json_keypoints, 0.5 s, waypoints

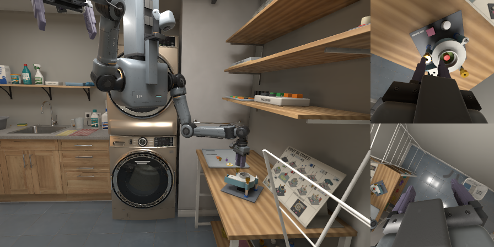R 507 -500 1645, 43 0 -90, 0 -100 0, 94. L 486 400 1048, 1 0 -100, 94 -35 0, 33. Base. Camera 1054 -633 1515, -71 68 -19, 69 72 3
{"right": {"points": [455.6, -499.8, 1753.1, 507.3, -442.8, 1644.8, 507.5, -556.8, 1644.9]}, "left": {"points": [485.6, 399.2, 1167.5, 511.1, 390.3, 1047.6, 461.5, 409.0, 1047.4]}, "base": [0.0, 0.0, 0.000]}

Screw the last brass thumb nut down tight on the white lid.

{"right": {"points": [455.7, -499.7, 1753.1, 507.4, -442.8, 1644.8, 507.7, -556.8, 1645.0]}, "left": {"points": [342.9, 513.2, 1137.4, 368.1, 505.9, 1017.4, 317.2, 520.5, 1017.4]}, "base": [-0.1, 0.1, 0.000]}
